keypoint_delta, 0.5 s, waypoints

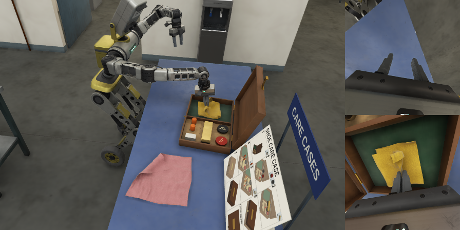R 234 980 1213, 22 98 -4, -97 22 13, 3. L 69 875 1752, 13 98 -14, 73 0 68, 50. Base. Camera 1037, 2 66 75, 100 -3 0

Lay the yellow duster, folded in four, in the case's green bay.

R501525501511498499483503503 L500500500 B500500500
